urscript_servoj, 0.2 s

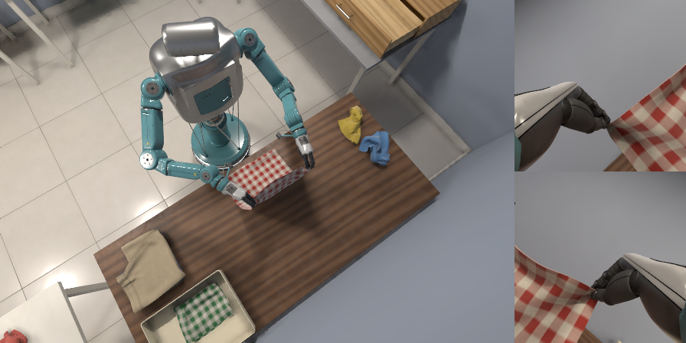R joints 66 37 -56 91 12 -32 57, 704 -147 304, 67 29 -68, 67 15 73, 0, tips 15 41 125, 23 48 125, 6 49 126. L joints 50 19 -27 94 9 -44 24, 704 151 302, 71 -15 -69, -67 15 -72, 0, tips 11 -43 124, 20 -45 124, 4 -49 126. Torso joints 306. Base. Camera 894 -254 1487, -24 16 -96, 56 83 0
servoj([1.1534, 0.6446, -0.9710, 1.5921, 0.2066, -0.5547, 0.9932]) # right
rq_move(255) # right
set_thumb([0.015, 0.041, 0.125]) # right
set_index([0.023, 0.048, 0.125]) # right
set_middle([0.006, 0.049, 0.126]) # right
servoj([0.8712, 0.3289, -0.4661, 1.6377, 0.1485, -0.7661, 0.4266]) # left
rq_move(255) # left
set_thumb([0.011, -0.043, 0.124]) # left
set_index([0.020, -0.045, 0.124]) # left
set_middle([0.004, -0.049, 0.126]) # left
set_torso([0.306])
set_base([0.000, 0.000, 0.0000])

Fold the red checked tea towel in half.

servoj([1.1561, 0.5690, -0.9837, 1.4200, 0.1889, -0.4593, 0.9723]) # right
set_thumb([0.018, 0.068, 0.112]) # right
set_index([0.018, 0.030, 0.117]) # right
set_middle([0.005, 0.038, 0.120]) # right
servoj([0.9020, 0.2958, -0.4829, 1.4707, 0.1506, -0.6491, 0.4074]) # left
set_thumb([0.018, -0.070, 0.112]) # left
set_index([0.019, -0.030, 0.117]) # left
set_middle([0.005, -0.040, 0.121]) # left
